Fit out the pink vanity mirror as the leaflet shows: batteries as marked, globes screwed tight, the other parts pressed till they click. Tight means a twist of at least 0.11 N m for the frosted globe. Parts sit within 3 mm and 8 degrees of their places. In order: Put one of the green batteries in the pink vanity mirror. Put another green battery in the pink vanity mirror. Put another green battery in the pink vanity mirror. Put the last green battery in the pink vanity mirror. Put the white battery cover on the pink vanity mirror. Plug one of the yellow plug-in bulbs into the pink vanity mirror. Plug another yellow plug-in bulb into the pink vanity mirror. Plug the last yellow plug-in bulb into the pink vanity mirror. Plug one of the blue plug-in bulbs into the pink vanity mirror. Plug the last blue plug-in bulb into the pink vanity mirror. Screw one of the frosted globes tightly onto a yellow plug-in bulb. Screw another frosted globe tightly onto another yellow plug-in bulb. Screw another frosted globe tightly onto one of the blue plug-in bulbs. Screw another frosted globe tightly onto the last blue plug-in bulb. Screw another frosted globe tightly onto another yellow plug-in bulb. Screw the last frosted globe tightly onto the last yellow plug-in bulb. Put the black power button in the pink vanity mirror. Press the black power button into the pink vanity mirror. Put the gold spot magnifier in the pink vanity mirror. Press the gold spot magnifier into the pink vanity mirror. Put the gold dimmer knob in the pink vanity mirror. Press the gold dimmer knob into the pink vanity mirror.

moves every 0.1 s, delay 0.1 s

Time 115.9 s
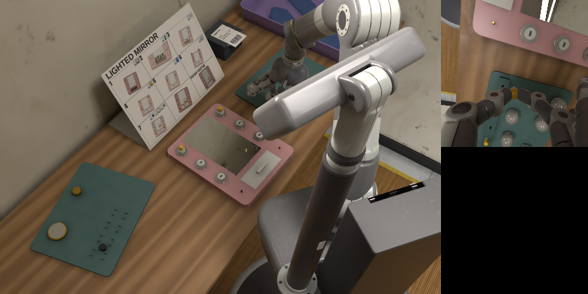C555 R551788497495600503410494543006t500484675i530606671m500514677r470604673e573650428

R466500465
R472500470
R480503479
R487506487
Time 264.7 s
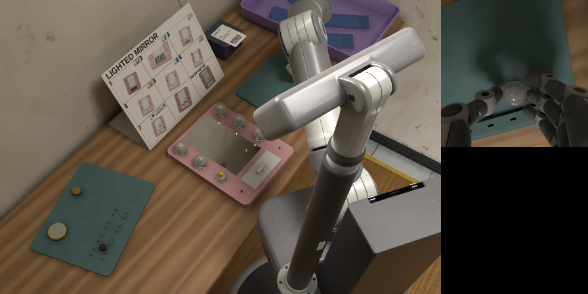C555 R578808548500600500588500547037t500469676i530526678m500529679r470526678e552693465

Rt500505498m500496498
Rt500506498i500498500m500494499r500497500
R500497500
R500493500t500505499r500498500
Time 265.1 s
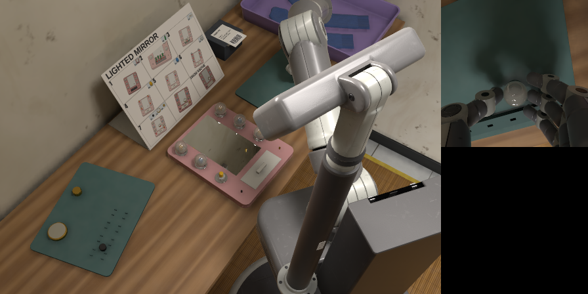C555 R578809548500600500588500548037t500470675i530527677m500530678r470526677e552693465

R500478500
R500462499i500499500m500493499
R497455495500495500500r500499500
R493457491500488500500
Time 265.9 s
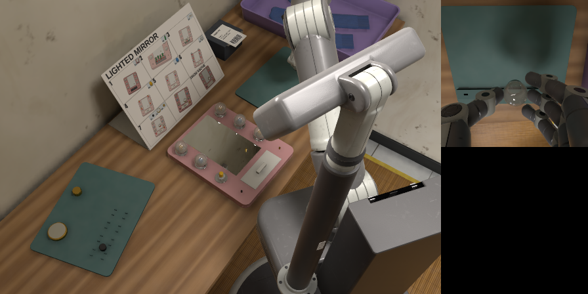C555 R571787539500600501562499578036t500471675i530525677m500531679r470524677e552675453

R471500459499449500500
R471500459499449500500
R471500460499449500500t500505499m500492498
R472499460499450500500
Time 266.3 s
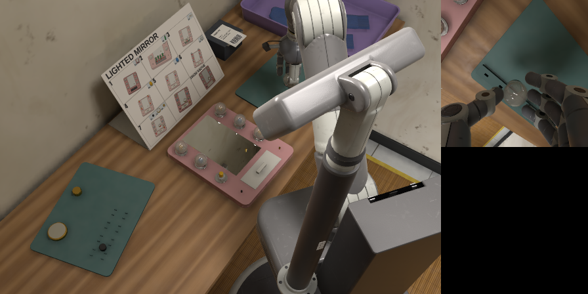C555 R559787521500600501489499599036t500471675i530525677m500530679r470524677e554662441

R472499460499450500500
R471500459499449500500
R471500459499449500500
R472500460499449500500e502487478
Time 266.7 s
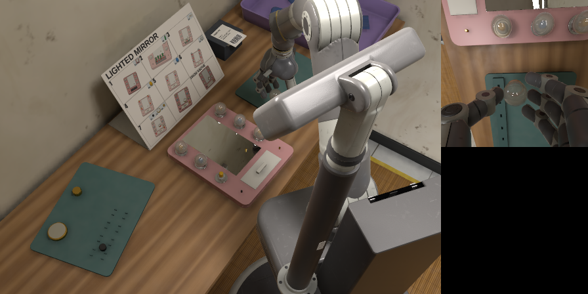C555 R546787503500600500421500562036t500471675i530525677m500530679r470524677e557654430

R472500460500450500500
R471500459499449500500
R472499460499449500500
R472500460499449500500
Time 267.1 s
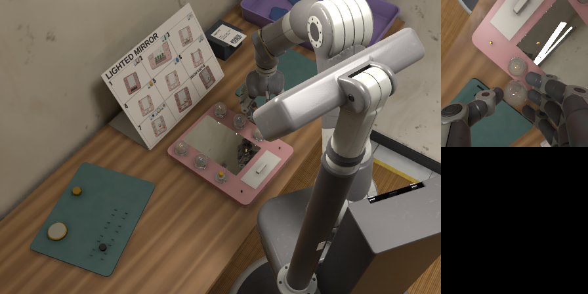C555 R534787485500600500401500488036t500471675i530525677m500530679r470524677e558648421

R471500459499450500500
R471500459499450500500
R472500460499449500500
R472500460499449500500
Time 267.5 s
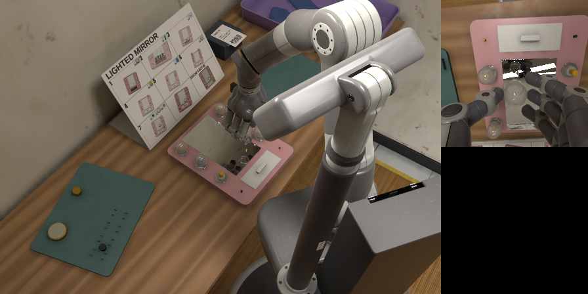C555 R521787467501600500439501421036t500471675i530525677m500530679r470524677e559645413

R471500460499449501500
R472500460499450501500
R475500465500456500500
R479500470500463500500
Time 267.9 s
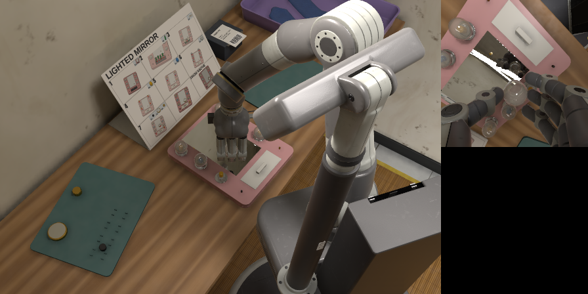C555 R509787449501600500511500401036t500471675i530525677m500530679r470524677e559643408

R484500478499473501500
R491500486499483501500
R496500493499492500500
hold
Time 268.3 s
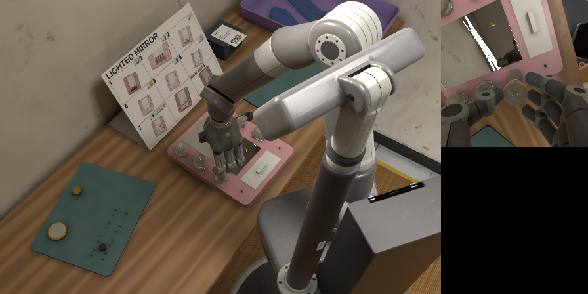C555 R503787440500600500546500411036t500471675i530525677m500530679r470524677e558643406

hold
hold
R500504500500500501500
R500510500t500507499i500498500m500490498r500498500
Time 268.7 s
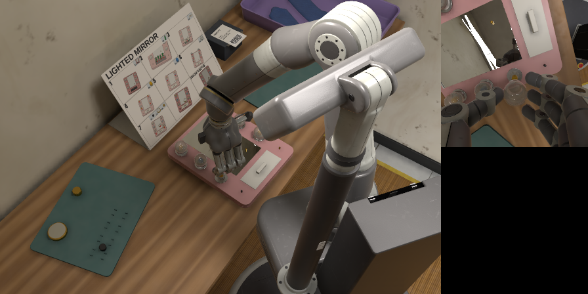C555 R502788440500600500547500412036t500471675i530525677m500530679r470524677e557643407

R501516501m500490497
R500520501t500508498m500489497
R500520500t500508498i500498500r500498500
R500518500m500488497
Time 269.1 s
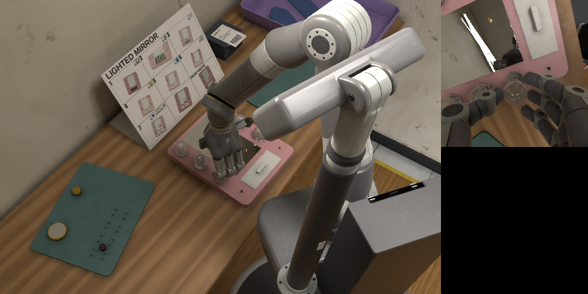C555 R503796440500600500547500412035t500471676i530523677m500530678r470522677e553646414

R500514500t500509498
R500511499
R500509500
R501507500
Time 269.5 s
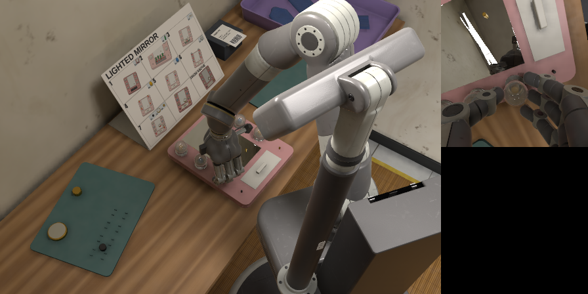C555 R503801440500600500547500412035t500472676i530522677m500530679r470521677e551648417

R500504500
R500503500500501500500
R501502500500511500500
R501501500500523500500e492499494
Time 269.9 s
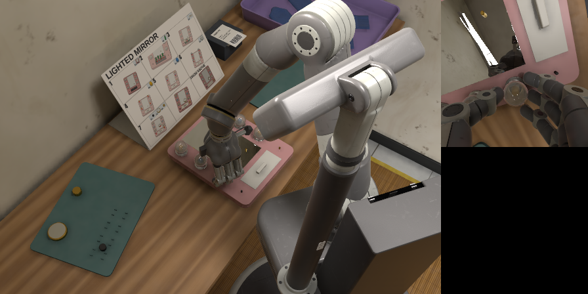C555 R502803441500600500544500410035t500472676i530522677m500530678r470521677e550649419

R501501500500539500500
R501502500500551500500
R502501500500556500500
R502501500500557500500
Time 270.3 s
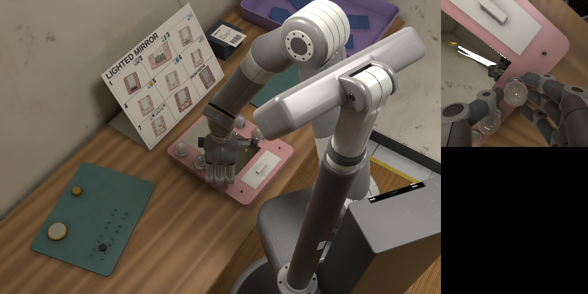C555 R503803441499600500483500401035t500472676i530522677m500530678r470521677e546648415

R501502500500557500500
R501501499500557500500
R501501499500557500500
R501502499500557500500e486501486
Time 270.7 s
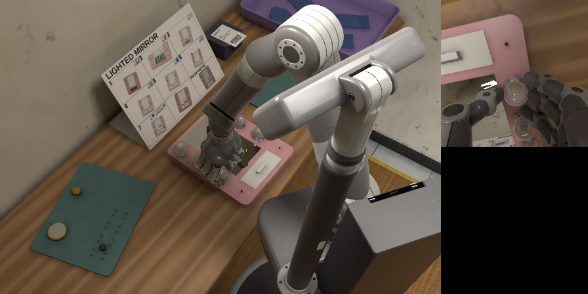C555 R503803440499600500414500449035t500472676i530522677m500530678r470521677e542648410

R501502499500557500500
R500501499500558499500
R500501499500557500500
R500502499500557500500
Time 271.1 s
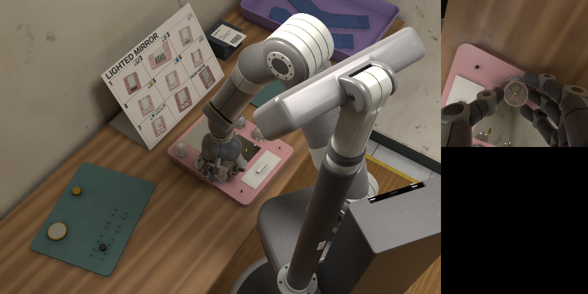C555 R503803440500600501406500534035t500472676i530522677m500530678r470521677e537648404

R500501500500557500500
R500501500500557500500
R500502500500557500500
R500502500500557500500
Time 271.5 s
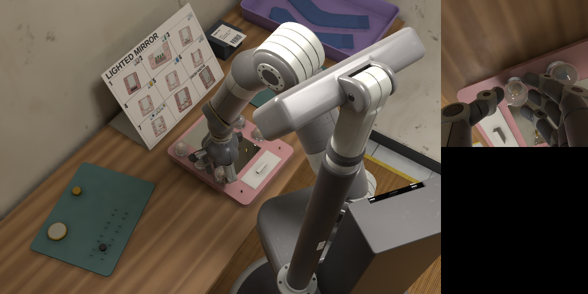C555 R503803440500600500464500593035t500472676i530522677m500530678r470521677e533649399

R500501501500557500500
R500501501500557500500e484506484
R500502501500557500500
R500502501500557500500
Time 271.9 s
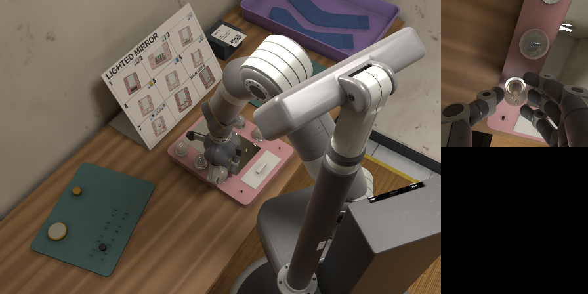C555 R502803440500600500548500587035t500472676i530522677m500530678r470521677e527650393

R500501501500557500500
R501501501500557500500
R501502501500557500500
R500502501500557500500
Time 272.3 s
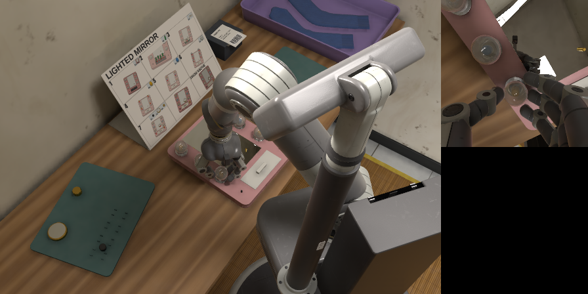C555 R502803440500600499598500520035t500471676i530522677m500530678r470521677e520653386

R501501501500557500500e477516476
R501501501500557500500
R501502501500557499500
R501502501500554500500
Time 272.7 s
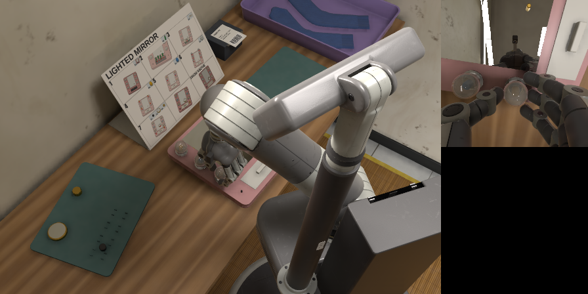C555 R502803440499600500578500438035t500472676i530522677m500530678r470521677e511660376

R501501500500544500500
R501501500500531500500
R501501500500516500500
R501501500500505500500
